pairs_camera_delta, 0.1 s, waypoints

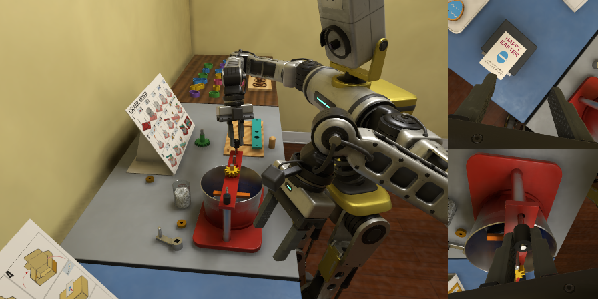R 40 -23 1023, 7 98 19, 98 -11 19, 19. L 79 148 535, -37 83 41, -37 -54 76, 64. Base. Camera 705, 0 -86 -52

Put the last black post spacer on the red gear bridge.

R: position x=+0 y=+20 z=+12 rotation rx=-0.2 ry=+0.6 rz=-0.2 grip=-19 | L: position x=+0 y=+0 z=+1 | base forward=+0 left=+0 turn_left=+0.0
